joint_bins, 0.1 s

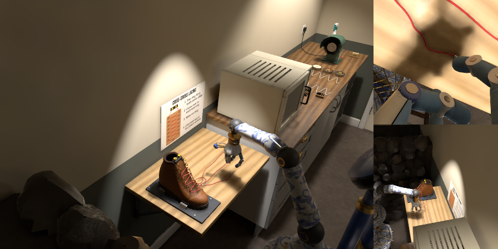R joints 23 29 -2 70 0 81 72, 532 -222 897, -1 -1 -100, -13 -99 1, 45, tips 0 29 102, 27 16 147, -28 16 147. Torso joints 329. Base. Camera 121 1125 2038, 38 -75 -54, -87 -48 5

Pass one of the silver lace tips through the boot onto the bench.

130 129 130 126 127 130 114 82 128 128 128 128 128 128 128 128 128 128 128 128 128
